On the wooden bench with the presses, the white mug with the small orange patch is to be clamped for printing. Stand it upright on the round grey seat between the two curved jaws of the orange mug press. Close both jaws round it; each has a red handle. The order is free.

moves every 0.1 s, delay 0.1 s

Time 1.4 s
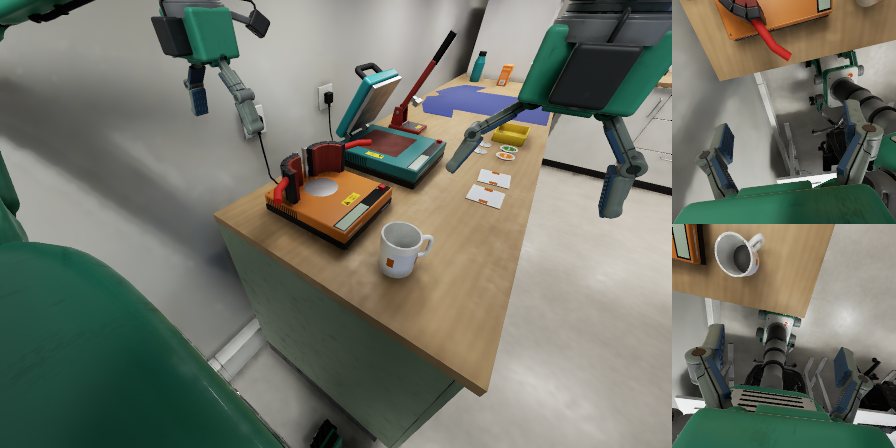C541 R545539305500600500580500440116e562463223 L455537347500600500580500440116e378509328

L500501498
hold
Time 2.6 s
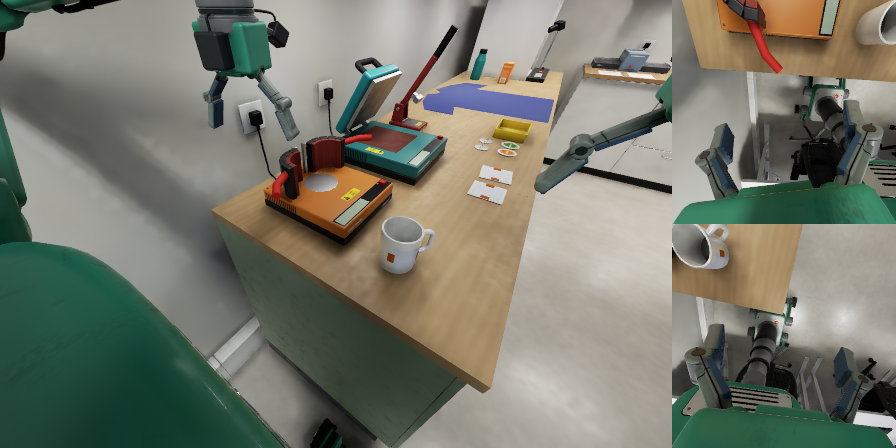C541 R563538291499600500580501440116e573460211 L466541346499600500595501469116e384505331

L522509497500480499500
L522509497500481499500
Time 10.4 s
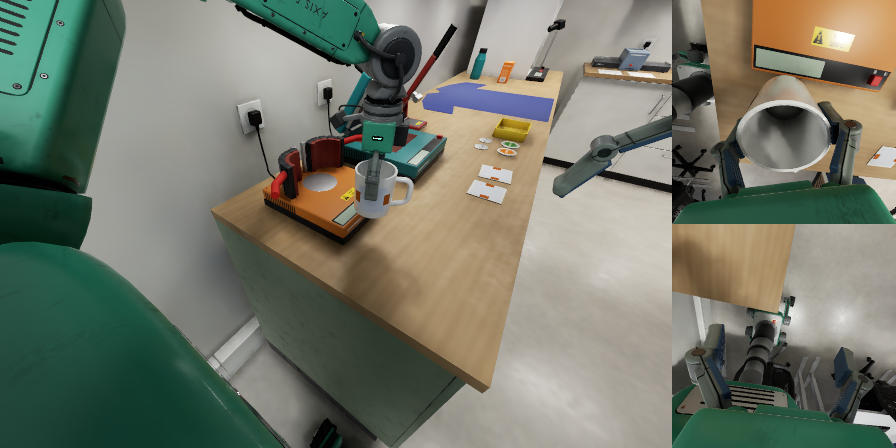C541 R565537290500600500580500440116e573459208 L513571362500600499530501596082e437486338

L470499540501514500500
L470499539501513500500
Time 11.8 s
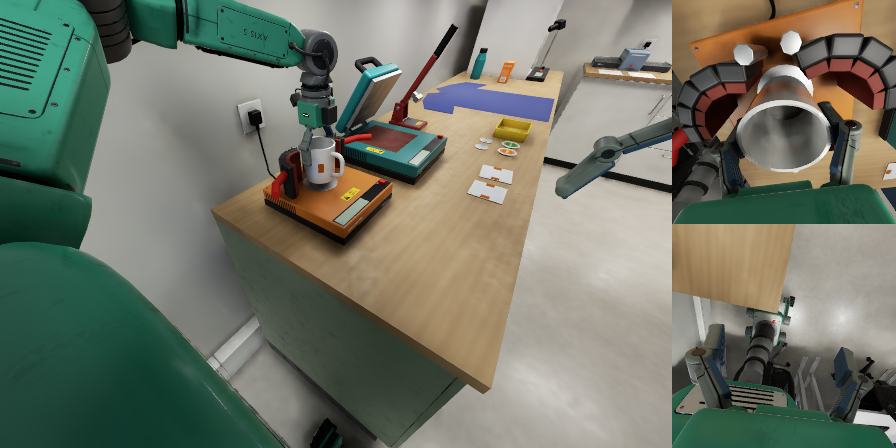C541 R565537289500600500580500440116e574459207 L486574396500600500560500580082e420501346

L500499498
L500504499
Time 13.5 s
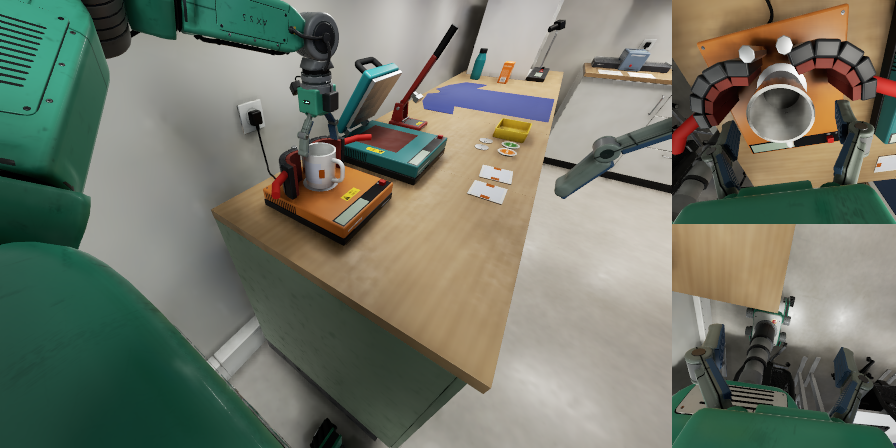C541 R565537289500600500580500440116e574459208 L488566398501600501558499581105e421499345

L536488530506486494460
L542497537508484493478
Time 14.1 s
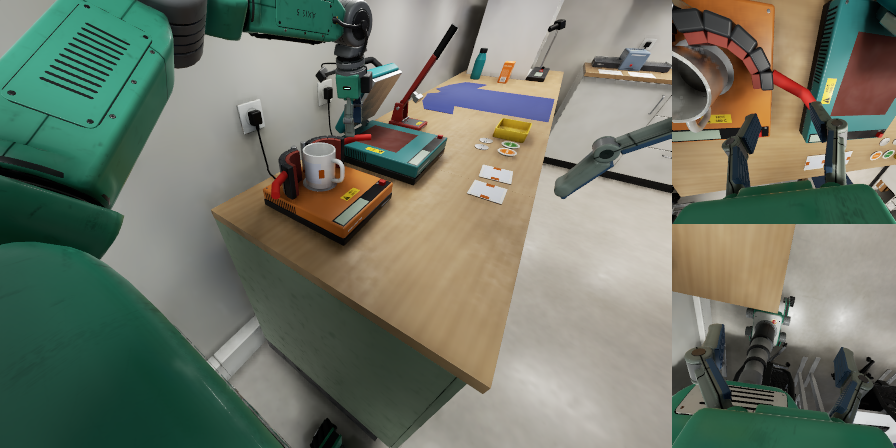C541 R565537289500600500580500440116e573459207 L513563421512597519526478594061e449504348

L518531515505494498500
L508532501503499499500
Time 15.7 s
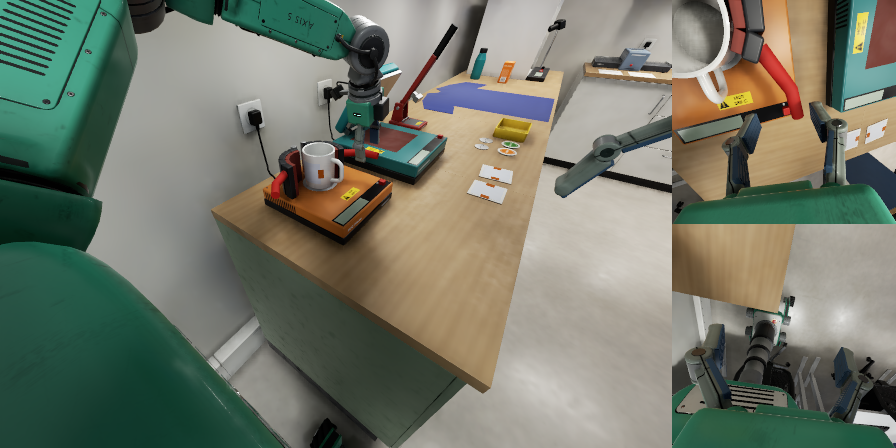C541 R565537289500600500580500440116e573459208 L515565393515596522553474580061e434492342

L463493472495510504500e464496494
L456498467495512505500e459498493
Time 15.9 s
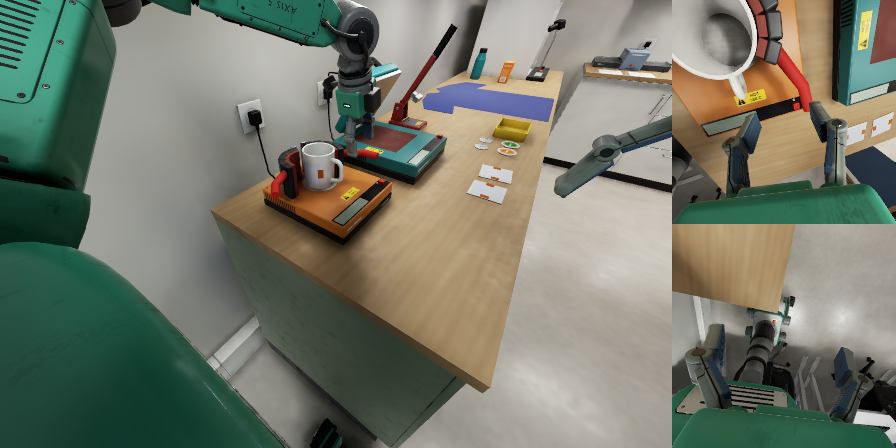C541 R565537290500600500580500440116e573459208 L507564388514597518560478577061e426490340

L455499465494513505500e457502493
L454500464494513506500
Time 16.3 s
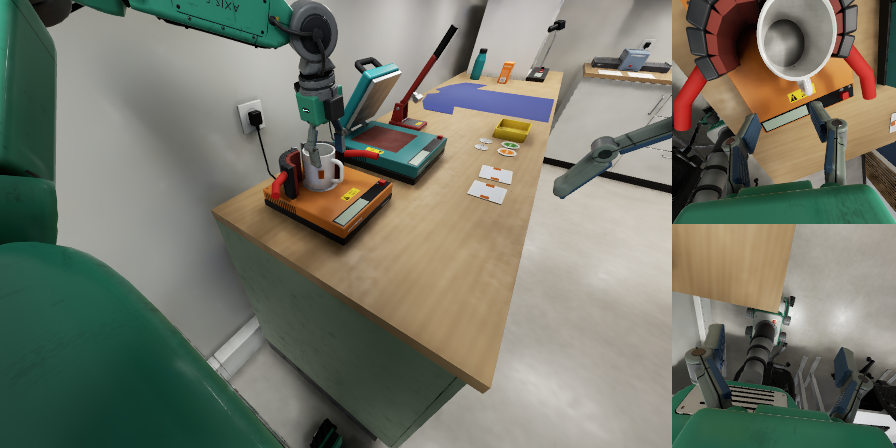C541 R565537290500600500580500440116e574459208 L488564373510599509575487565061e407492336

L455500465495513507500
L458502467495512507500
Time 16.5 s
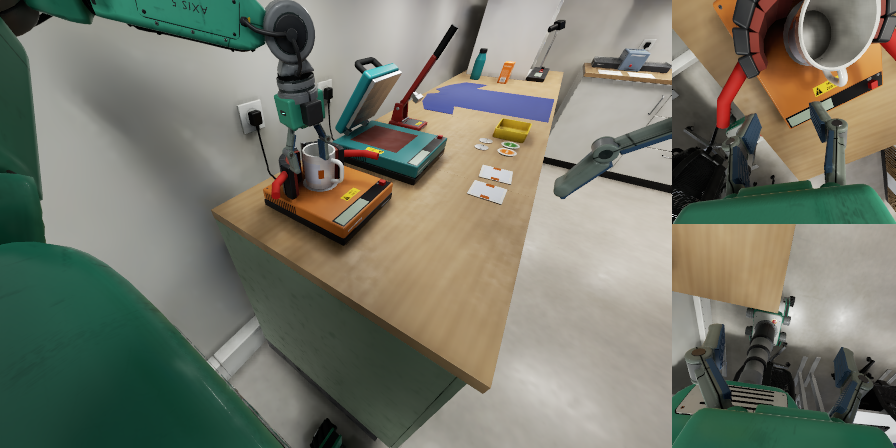C541 R565537290500600500580500440116e574459208 L479564366506600505581492558061e397495334

L463507471496511506500e467528497
L475519480497507505500e475538507
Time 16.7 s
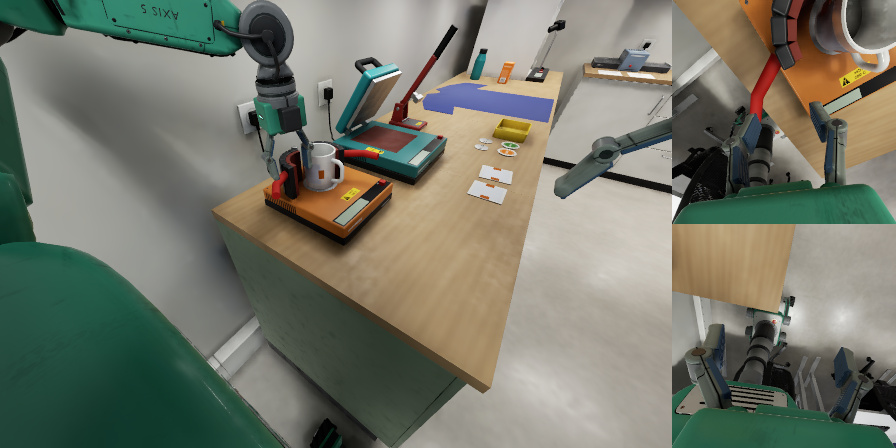C541 R565537290500600500580500440116e574459208 L473565362503600502585496553061e394497333

L488529490498503503500e490531511
L506526498499499502500e509508511
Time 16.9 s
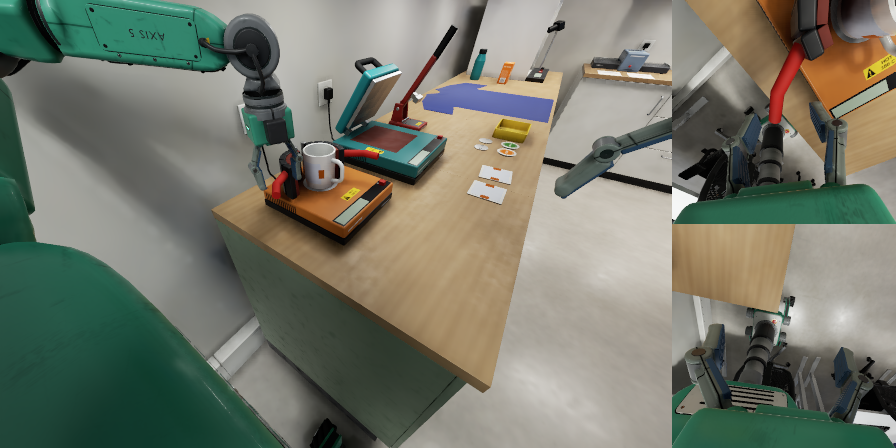C541 R565537290500600500580500440116e574459208 L468572358501600500587499549061e387508335

L522516502500495501500
L536505506500490501500
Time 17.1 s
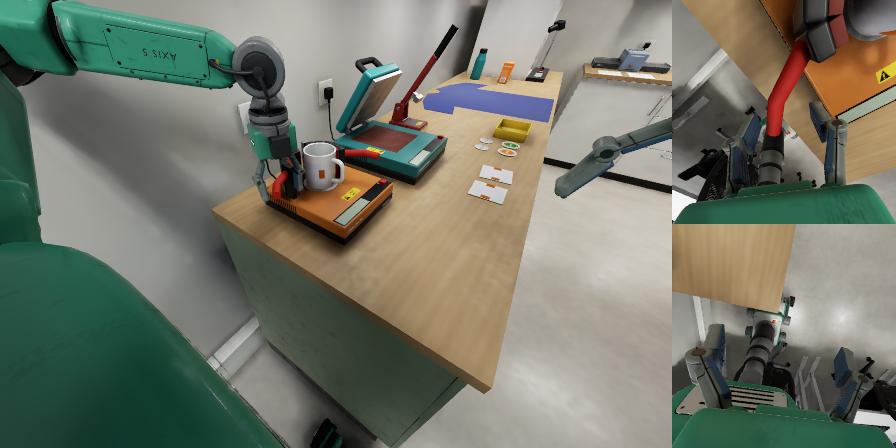C541 R565537290500600500580500440116e575459208 L471575358500600500586500551061e389508336

L545500509500487500500
L547498512501487499500
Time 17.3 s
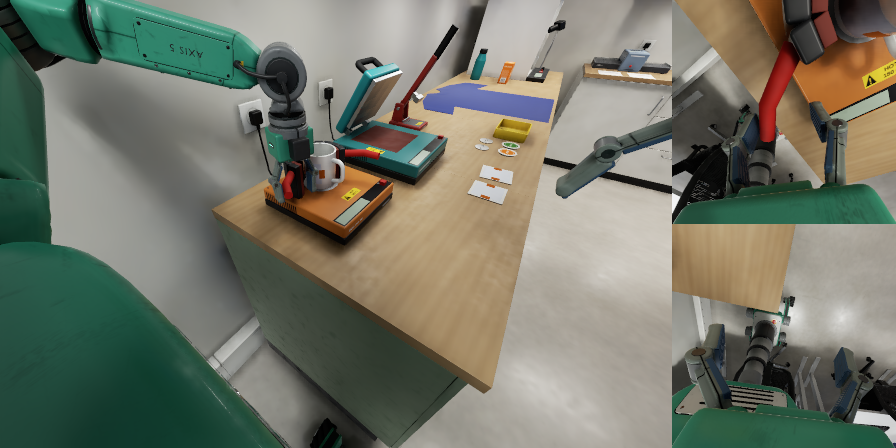C541 R565537290500600500580500440116e574459208 L479576360499600500582501558061e397503339

L543498514501487499500
L533498513500488499500
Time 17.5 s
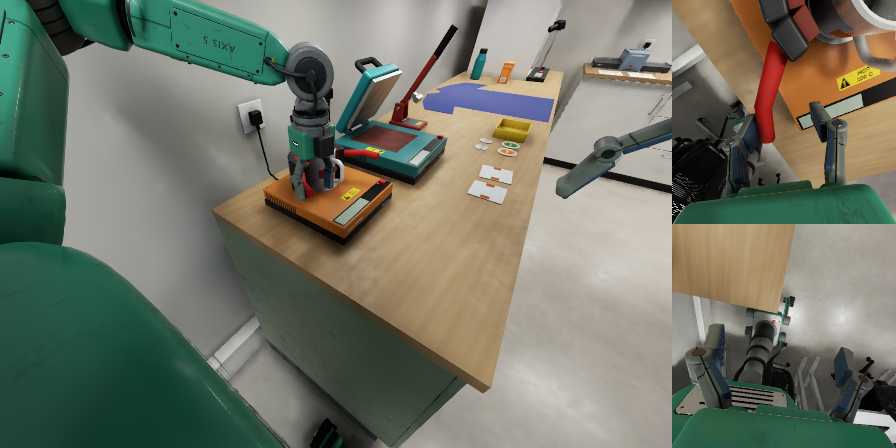C541 R565537290500600500580500440116e574459208 L490576364499600500574501567061e412497342

L522498510500490499500
L514498508501492499500
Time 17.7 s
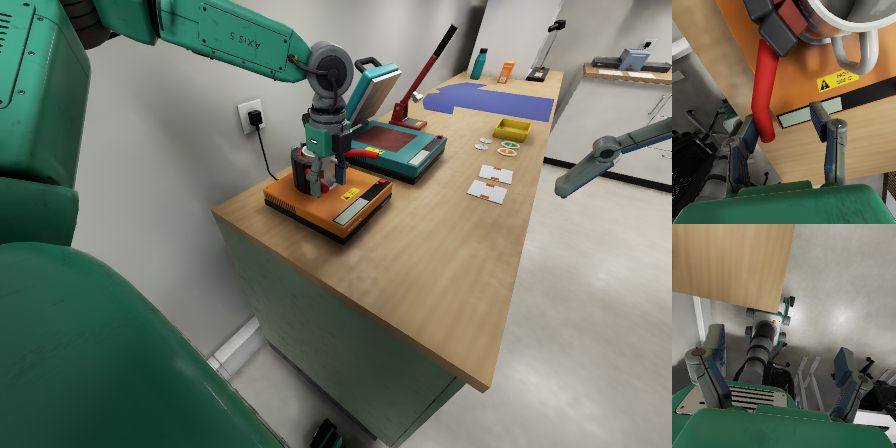C541 R565537290500600500580500440116e573459208 L495577366499600499569501573061e418497343

L510498506501493499500
hold
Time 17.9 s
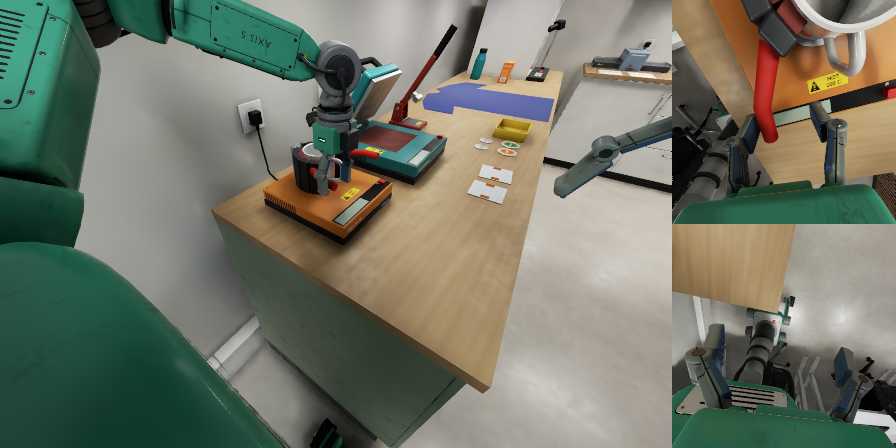C541 R565537290500600500580500440116e573459208 L498576368500600500565500576061e421496344

L502498499
hold
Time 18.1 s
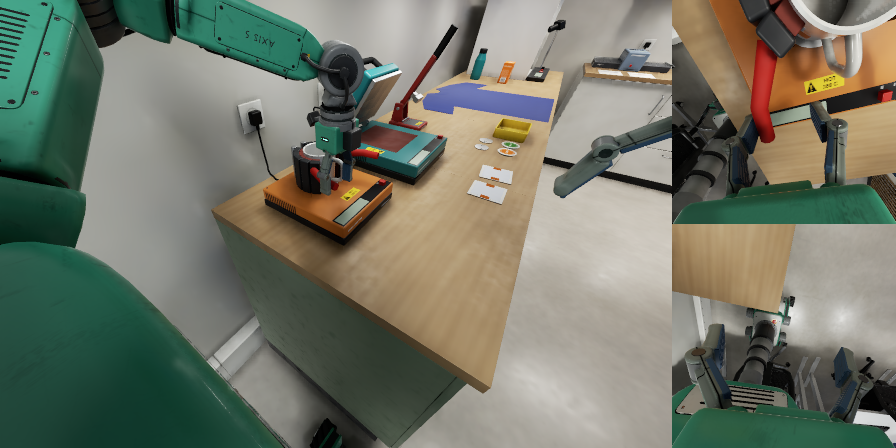C541 R565537290500600500580500440116e574459208 L498576368500600500564500577061e421496344

hold
L498485496500501500500
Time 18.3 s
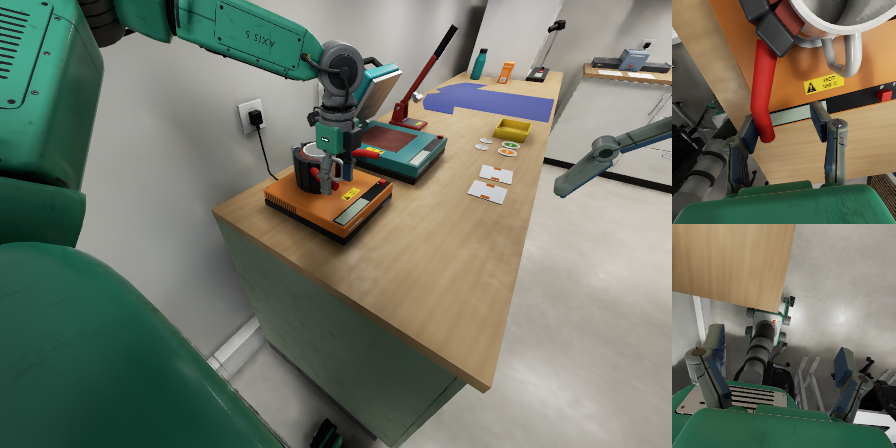C541 R565537290500600500580500440116e574459208 L498576368500600500564500577061e421496344

L494470491500502500515
L489457484
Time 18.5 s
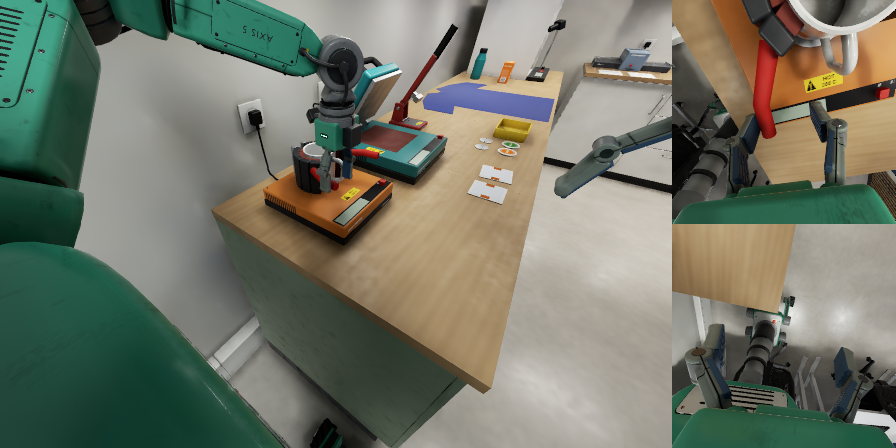C541 R565537290500600500580500440116e574459207 L497573367500600500565500576061e420496343

L486453477500501500540
L483452472500500500540
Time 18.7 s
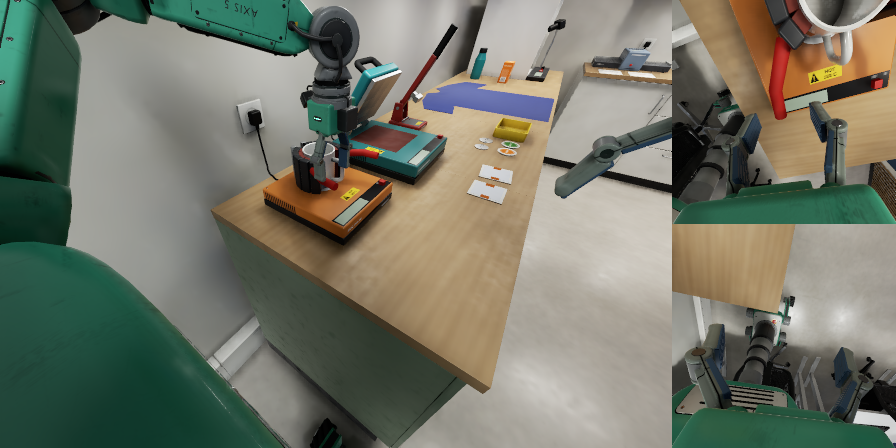C541 R565537290500600500580500440116e574459208 L495564364500600500566500575062e416493340

L482457469500500501540
L484466472500500501525
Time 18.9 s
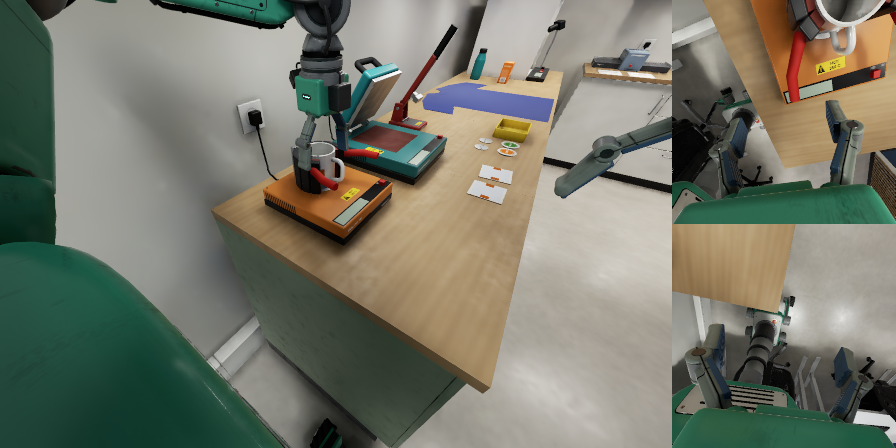C541 R565537290500600500580500440116e574459208 L490552357500600500566499575108e408489335

L488475479
L494486488
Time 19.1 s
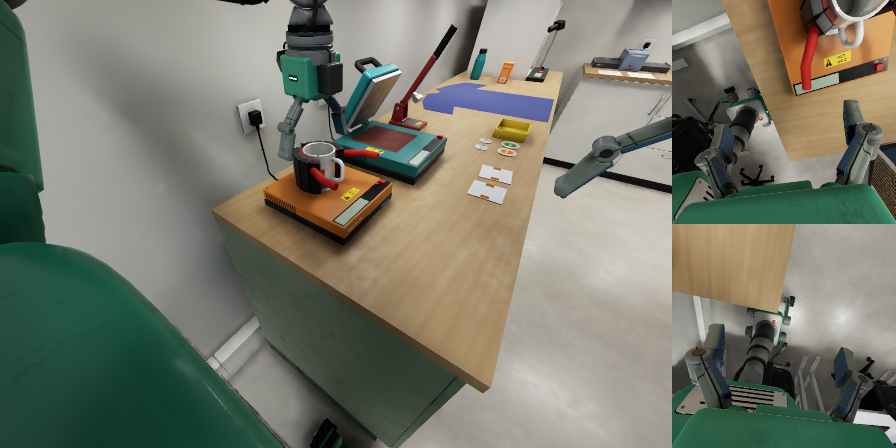C541 R565537290500600500580500440116e574459208 L487547352500600501566499575116e405488332

L498494495
hold
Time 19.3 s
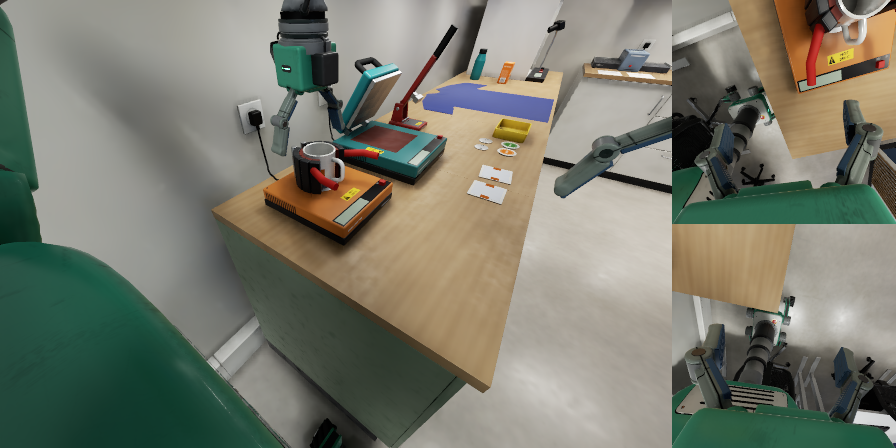C541 R565537290500600500580500440116e574459208 L487546351500600500566500575116e405488332

hold
hold
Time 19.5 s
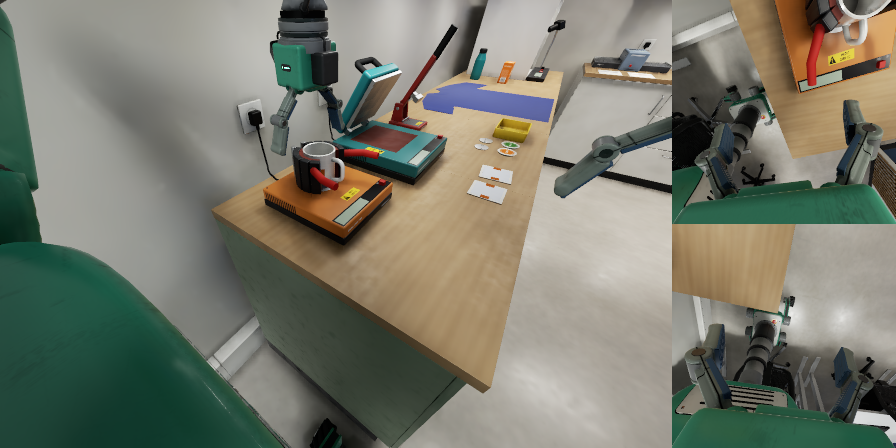C541 R565537290500600500580500440116e574459208 L487546351500600500566500575116e405488332

hold
L500499498
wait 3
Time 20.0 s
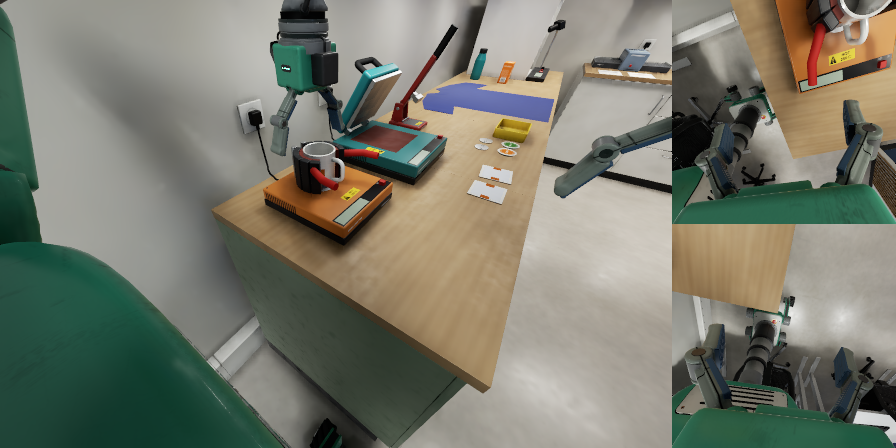C541 R565537290500600500580500440116e574459208 L487546351500600500566500575116e405488332

hold
L501499499
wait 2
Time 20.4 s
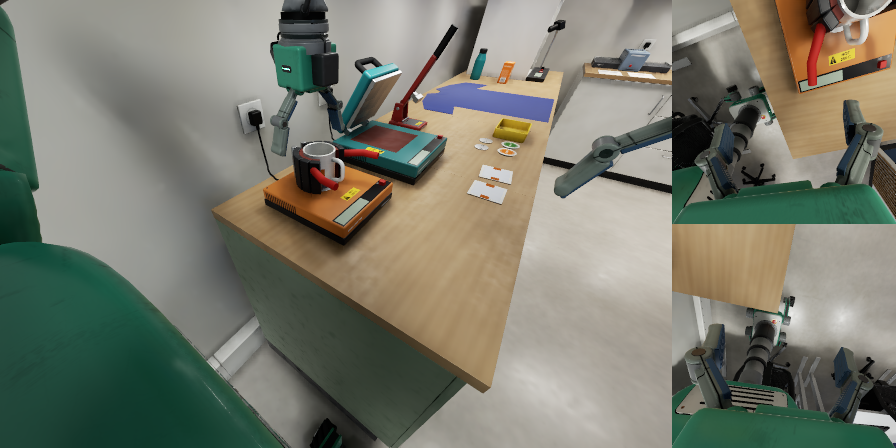C541 R565537290500600500580500440116e574459208 L487546351500600500566500575116e405488332

L500498498
hold
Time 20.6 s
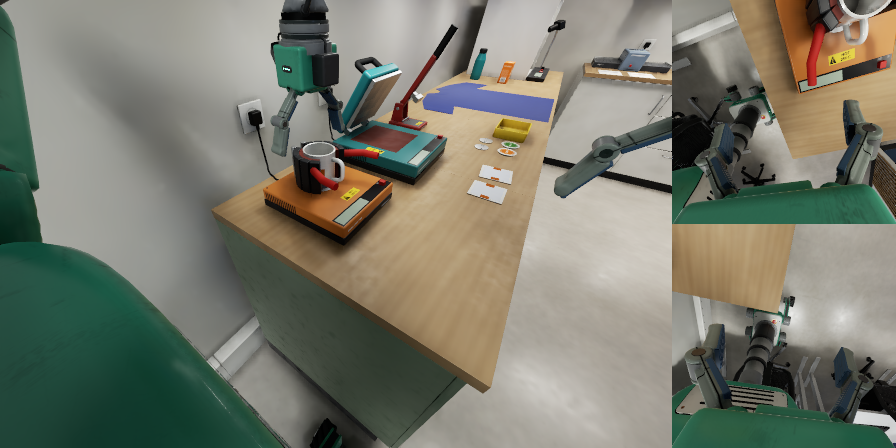C541 R565537290500600500580500440116e574459208 L487546351500600500566500575116e405488332

hold
hold
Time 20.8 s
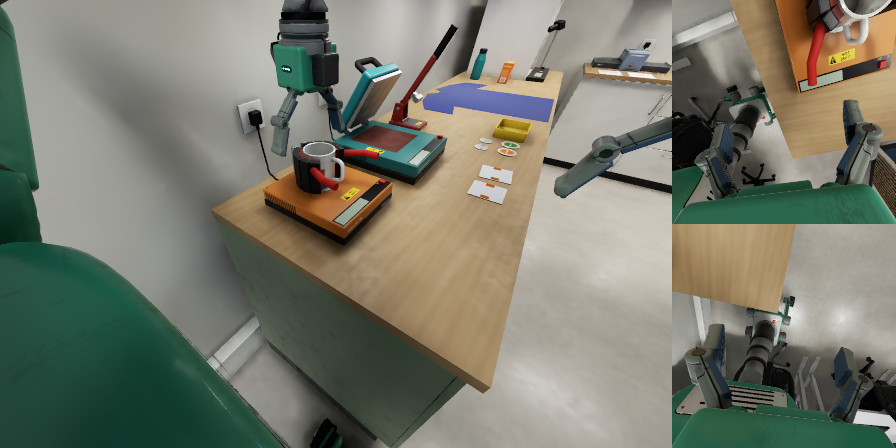C541 R565537290500600500580500440116e574459208 L487546351500600500566500575116e405488332

hold
hold
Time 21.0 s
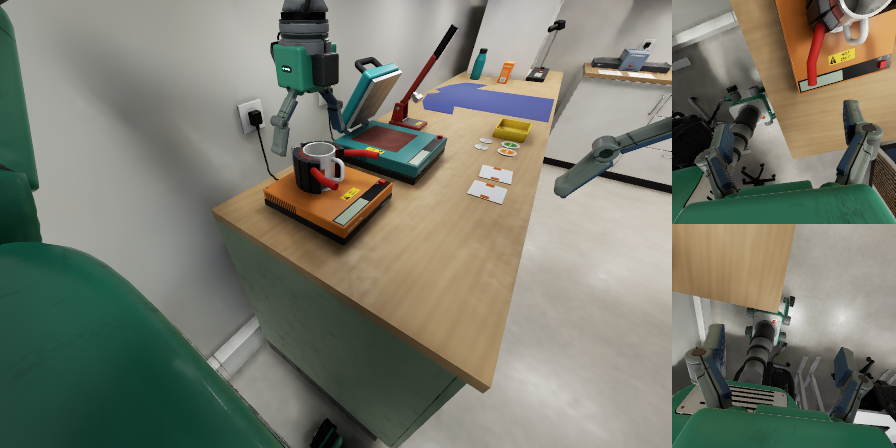C541 R565537290500600500580500440116e574459208 L487546351500600500566500575116e405488332

hold
hold
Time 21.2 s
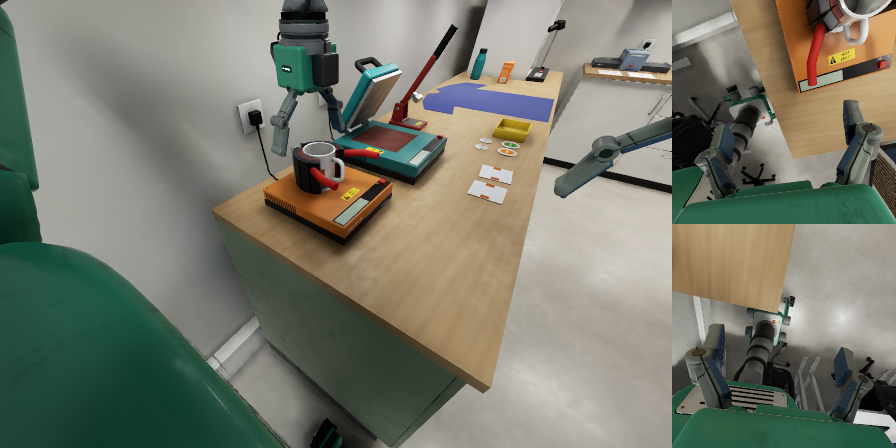C541 R565537290500600500580500440116e574459208 L487546351500600500566500575116e405488332

done
